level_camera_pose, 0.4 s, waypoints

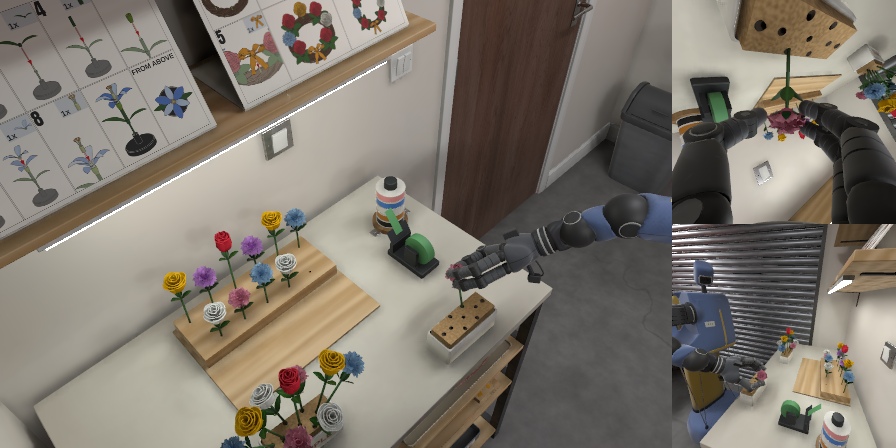R 221 1003 809, -86 51 3, -29 -42 -86, 42, tips 0 -34 176, 15 29 177, -15 33 178. Base. Camera 1156, -4 72 70, 100 6 0
R555751452414551503471458414042t500500500i500500500m500500500 B500500500

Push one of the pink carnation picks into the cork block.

R556752452414551503471457414027t500505499i500498500m500494499
